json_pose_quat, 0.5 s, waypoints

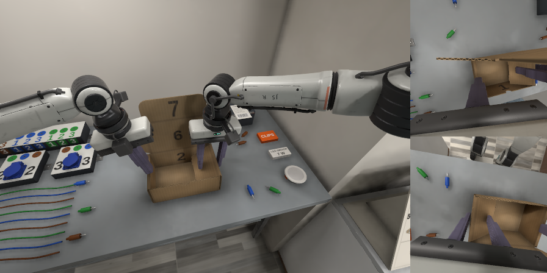R 500 -21 64, -1 8 -100, -20 98 8, 49. L 463 159 93, 4 -18 -98, 19 -96 19, 0. Base. Camera 149 -2 545, 70 -1 -72, -2 -100 0
{"right": {"position": [0.500, -0.021, 0.064], "rotation": [0.003, 0.098, -0.994, -0.039], "gripper": 0.049}, "left": {"position": [0.463, 0.159, 0.093], "rotation": [0.092, 0.991, 0.096, 0.010], "gripper": 0.000}, "base": [0.000, 0.000, 0.000]}

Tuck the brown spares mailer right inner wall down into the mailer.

{"right": {"position": [0.504, -0.031, 0.040], "rotation": [-0.008, 0.097, -0.991, 0.094], "gripper": 0.034}, "left": {"position": [0.463, 0.160, 0.082], "rotation": [0.087, 0.991, 0.098, 0.009]}, "base": [0.000, 0.000, -0.001]}
